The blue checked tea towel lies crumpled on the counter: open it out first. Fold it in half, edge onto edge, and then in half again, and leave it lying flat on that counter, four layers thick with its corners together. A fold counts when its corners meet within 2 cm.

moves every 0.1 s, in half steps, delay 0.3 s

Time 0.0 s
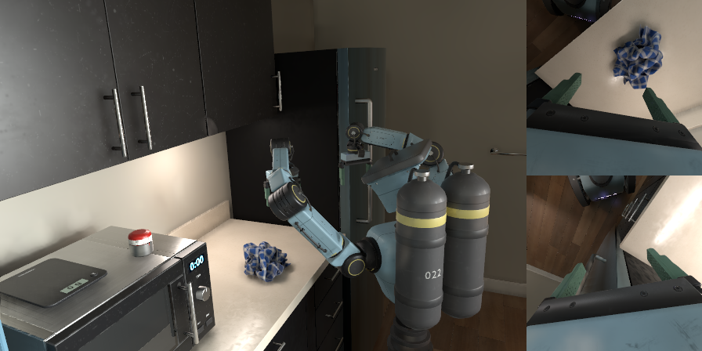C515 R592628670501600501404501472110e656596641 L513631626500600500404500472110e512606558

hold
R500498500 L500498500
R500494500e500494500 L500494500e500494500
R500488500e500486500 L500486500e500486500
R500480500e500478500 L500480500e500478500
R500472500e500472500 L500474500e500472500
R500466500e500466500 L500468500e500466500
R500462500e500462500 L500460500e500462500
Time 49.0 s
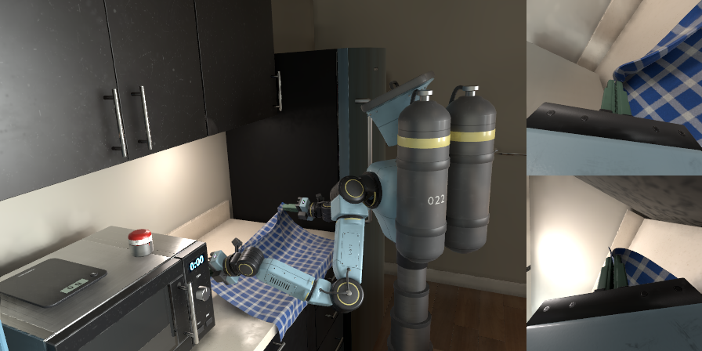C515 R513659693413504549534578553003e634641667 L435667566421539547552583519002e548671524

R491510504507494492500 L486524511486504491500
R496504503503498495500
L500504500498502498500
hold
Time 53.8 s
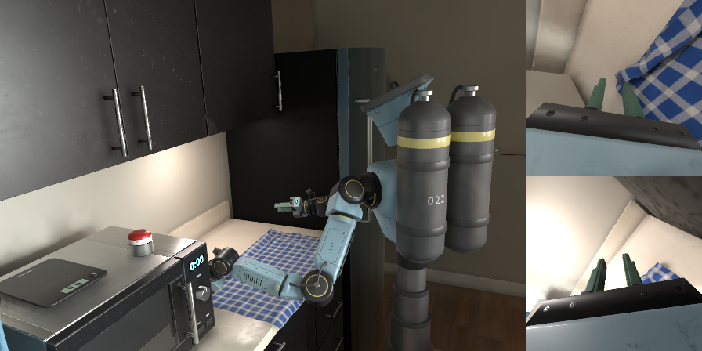C515 R508661695409511541537568563030e629635666 L425684574435564540569572497030e530665527

R581500438488500523500 L543472538490506484500
R589498446488500521500 L548490555492510481500
R596498459486502519503 L550508563494512481504
R598502469483502518500 L551514565496514482500e481500514
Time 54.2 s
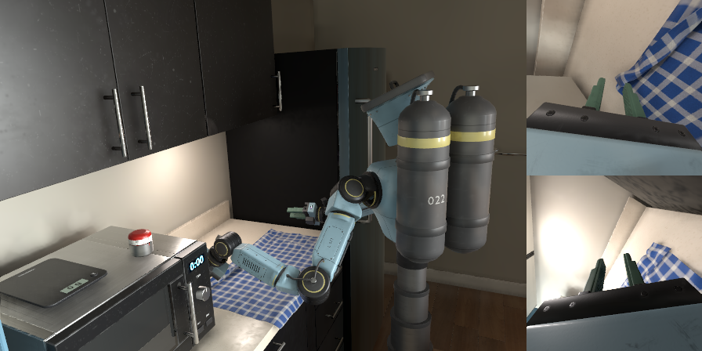C515 R520663685409503541528578556033e642645670 L430676576439571536574567492033e527661524

R597510475481502514500 L551512565496514482500
R595526476478502511500 L552510565494514483500
R591542475475502507500e584530482 L552510565493514485500
R584554470474502503500 L552510563493516485500
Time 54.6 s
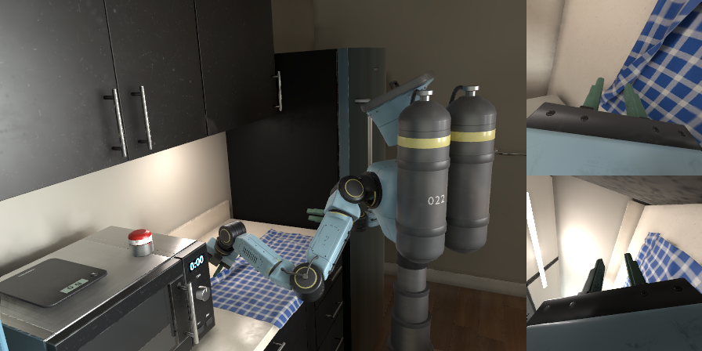C515 R543663675410495542516588545036e661655671 L442677590454581538581555481037e522659525

R579558469473502499504 L550510561493516485503
R580560465473502498500 L550510561491516488500
R578560465471504498500 L552508561491516488500
R566566474469506500500e557516468 L548506551492514489500
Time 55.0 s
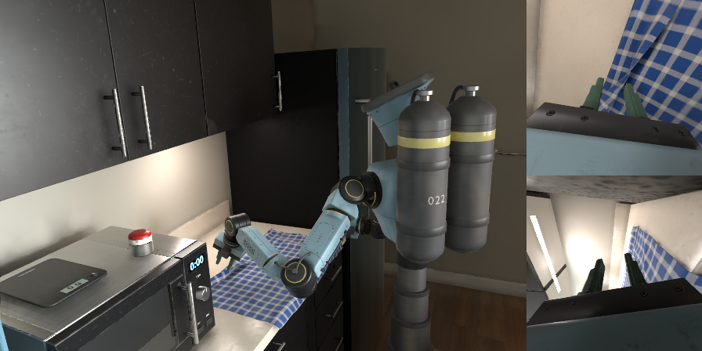C515 R562672669410500544513595528036e680662668 L453679604468587537584544469037e516657529

R551570481471508500500 L542506544494512491500
R536560486477506499500 L532506534494510493500
R526542488484504499500 L521502524495508495500
R515522495490502500500 L511500512
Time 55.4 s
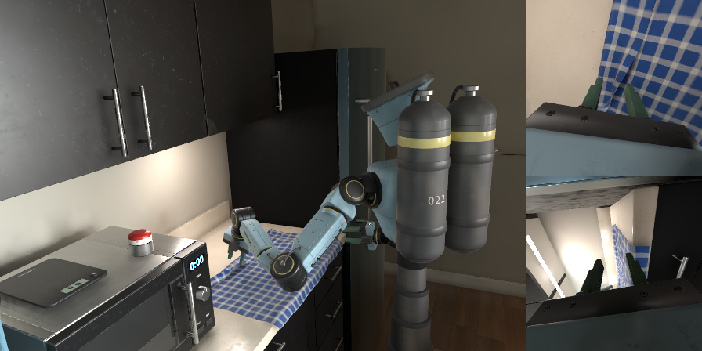C515 R578686663412511546515599506040e695667661 L464681616479592534584535457040e509654534

L505500503
hold
hold
L498514498495498497497
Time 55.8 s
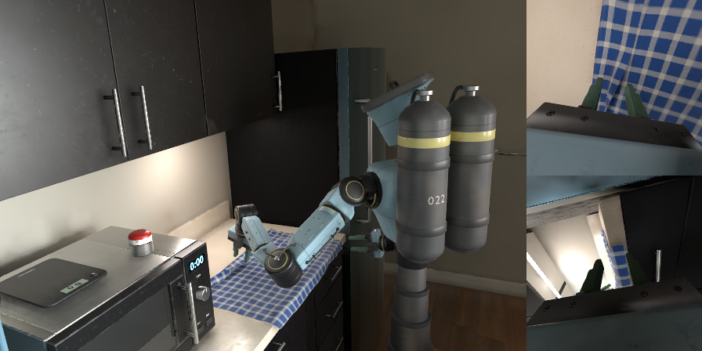C515 R583693661413516547515599494040e700669656 L468681621484593532582531452040e505652537

L497530496491496494496
L497536496491496494500
L497536496491496494500
L498526498491496496500
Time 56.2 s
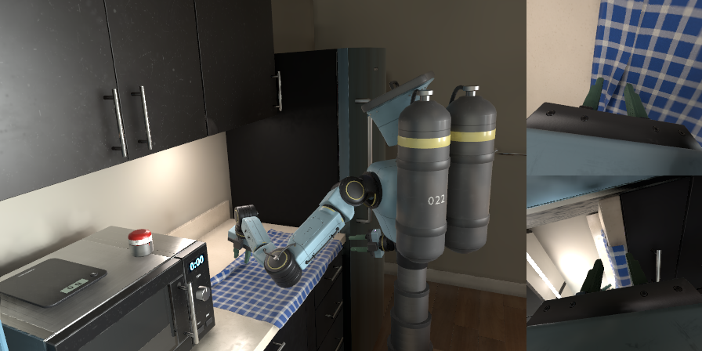C515 R583693661413516547515599495040e700669656 L468683620485594530583528453035e505652537

L496518501493496497486
L498510500495498497500e496502511
L500504500496498499487
L502504500
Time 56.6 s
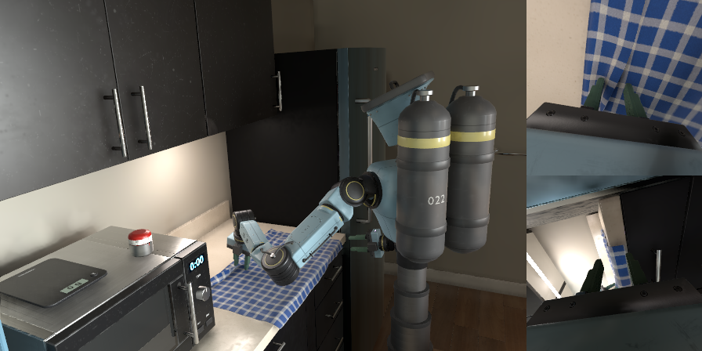C515 R583693661413516547515599495040e700669656 L467690620488597523586522454029e503651540

L500502500498500500497
hold
L500500500500500498495
hold
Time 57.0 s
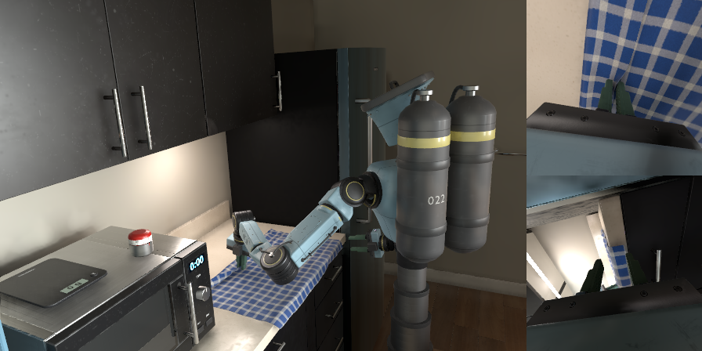C515 R582693661413516547515599495040e700669656 L467691620488597520587520454008e503651541

L500500500500500500500
hold
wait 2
L494482501498502498500
L489462506495504497500
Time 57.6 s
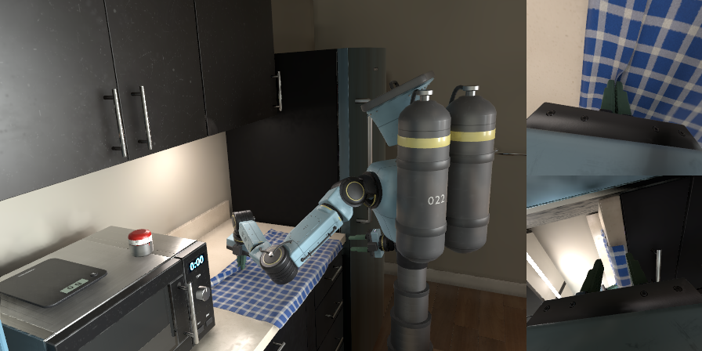C515 R583693661413516547515599495040e700669656 L467691620489597520587519454002e502651541

L479444515498504498500
L468438521500504502500
L455440528505502505500
L444450534512498508500
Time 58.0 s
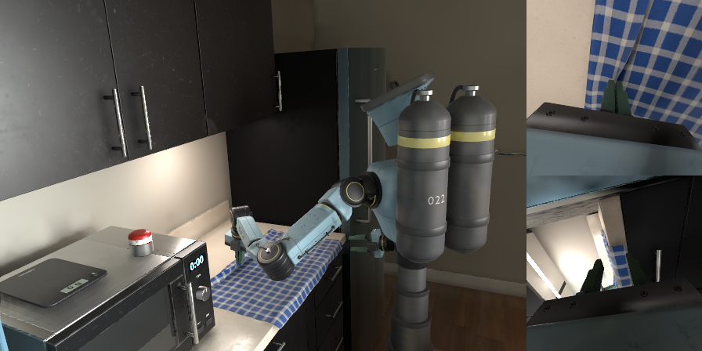C515 R582693661413516547515599495040e700669656 L465686621491598518586517452002e500649543

L435476540516496509500
L433504541516496509500
L438534538514494509500
L443552532514494507500
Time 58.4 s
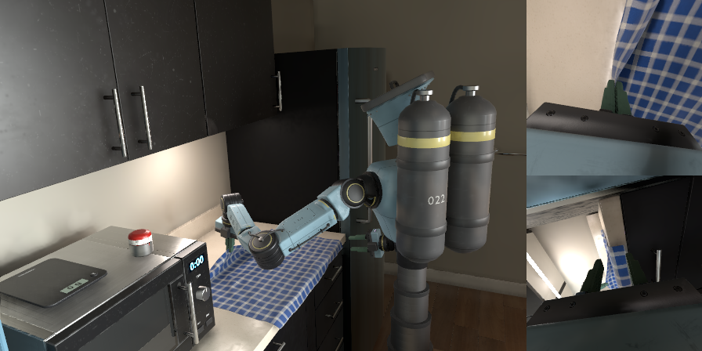C515 R583693661413516547515599495040e700669656 L455674627487596524585523453002e494641548

L456560524509496506500e505526523
L469558517507498505500
L482546510
R500500500 L491530506
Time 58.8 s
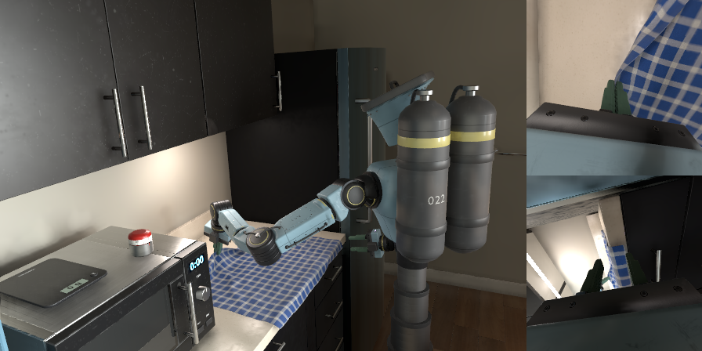C515 R583693661413516547515599495040e700669656 L442682635481593532586532459002e492641553

L495514503
L498506500
hold
hold
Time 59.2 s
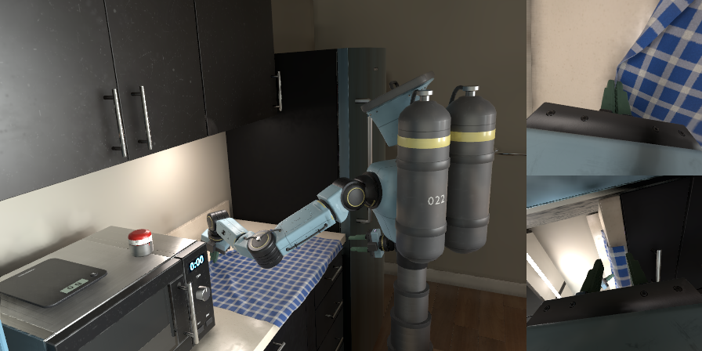C515 R583693661413516547515599495040e700669656 L438690637480592534585534460002e493645557

L500502500
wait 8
L496502501500500500510
L495502503500500500524
L491502506
L491502506498500500515
L496494511496500499500
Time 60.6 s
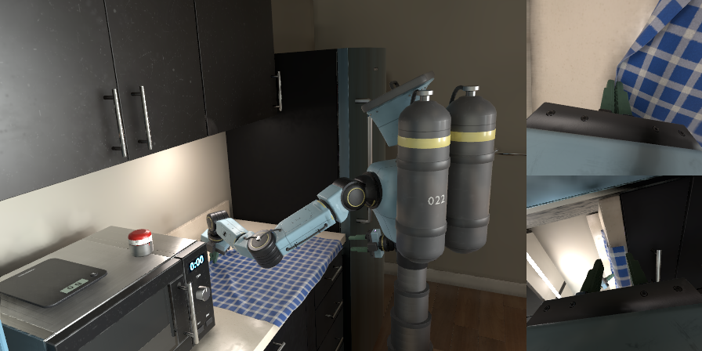C515 R583693661413516547515599495040e700669656 L438690637480592534585534460009e493645557

L500480518493498497500
L504460530493498497500
L518452537495498497500
L547472547498504490500
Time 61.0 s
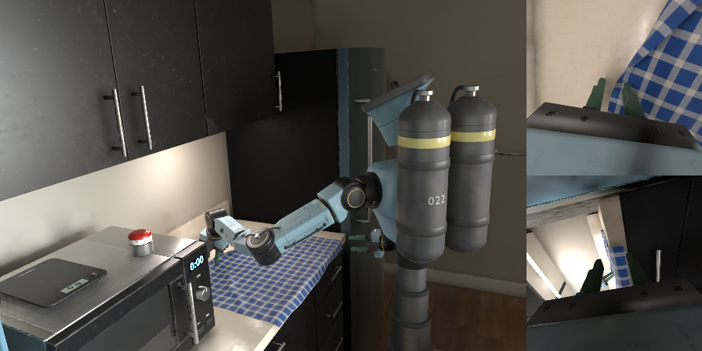C515 R582693661413516547515599495040e700669656 L437689639480593532586532460031e492644560

L573498556501510485500
L587508561503512483500e511528534
L590508561503514483500e514530538
L590506561503516483500e515526540
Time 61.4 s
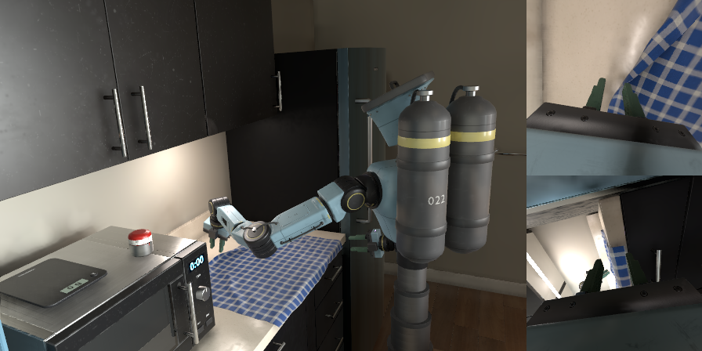C515 R582693661413516547515599495040e700669656 L444682648485594530587527458031e489641567

L590506561503514485500e515524544
L589506561501514485500e516524548
L587506561501514487500e519524551
L584504560499514488500
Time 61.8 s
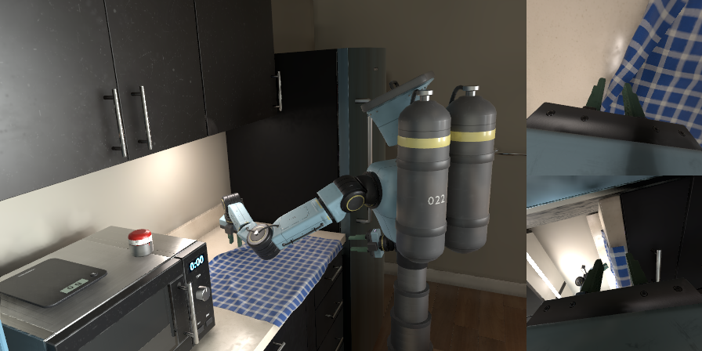C515 R582693661413516547515599495040e700669656 L463683661500595532584517449031e492646575

L584504560500514490500
L584506560500514492500
L586506558500514492500
L581504552499512494500
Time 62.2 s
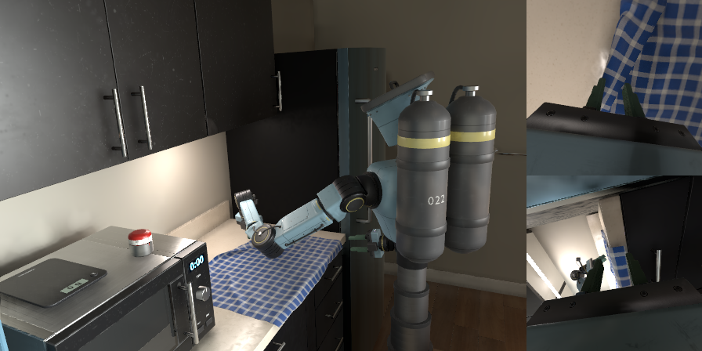C515 R582693661413516547515599495040e700669656 L481684674512594531580510441031e496651586

L573502548499510496500e532514553
L557502537499508496500
L540502524497506496500
L519500512
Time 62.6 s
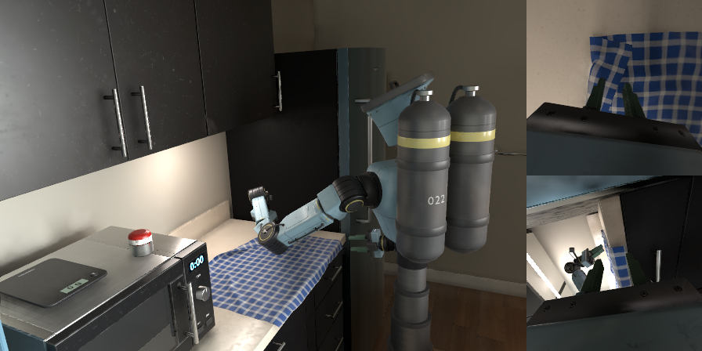C515 R582693661413516547515599495040e700669656 L499685686519594529574506433031e501654598

L507500503500502500500
hold
hold
hold
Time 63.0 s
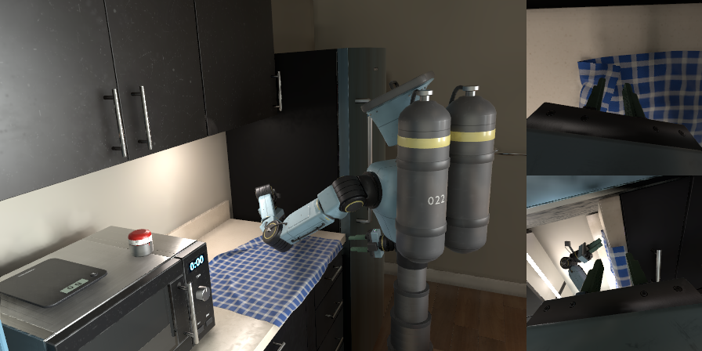C515 R582693661413516547515599495040e700669656 L507686691522594527572503430031e505655605

hold
L505508505491498506500
L510514510482498514503
L513514512479498517500
L512514510482498514500
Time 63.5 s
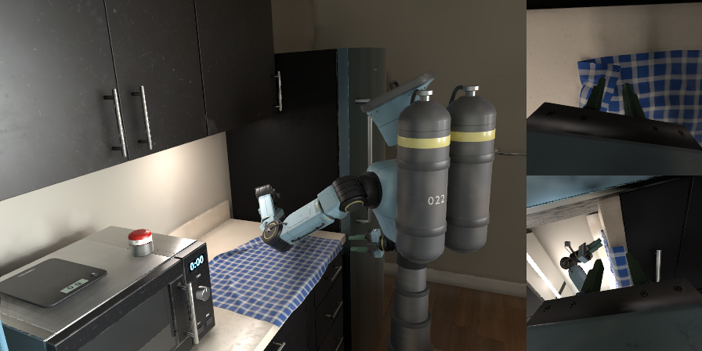C515 R582693661413516547515599495040e700669656 L507685691522594527571504430031e505655605

L508518507489498508500
L505520503
L503512504
hold
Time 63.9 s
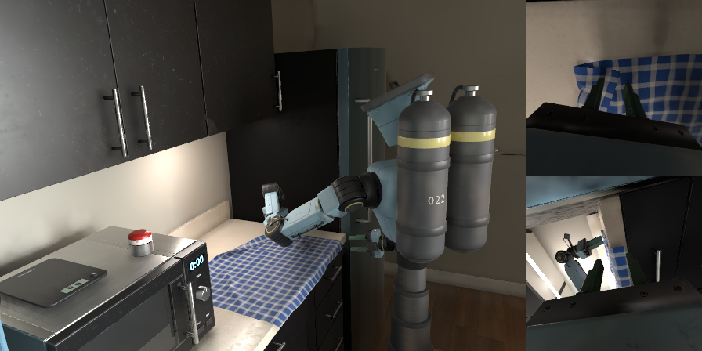C515 R582693661413516547515599495040e700669656 L509689693512598515572502431034e508653612

L502500500500500500497
hold
hold
hold
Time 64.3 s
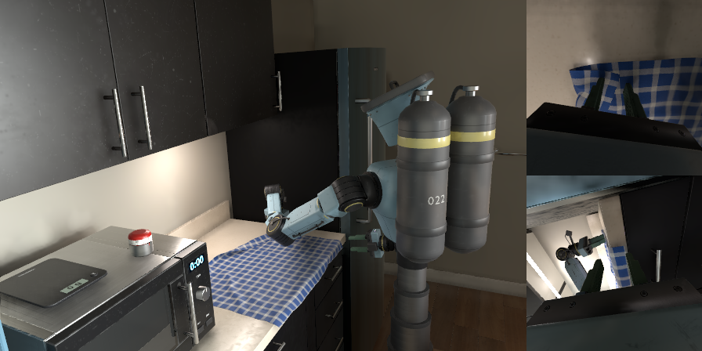C515 R582693661413516547515599495040e700669656 L510691694511599513573501431034e509653613

hold
L500502500
L500504500
L500506500500500500503
L500508500
L498508502500500500490
L493506506
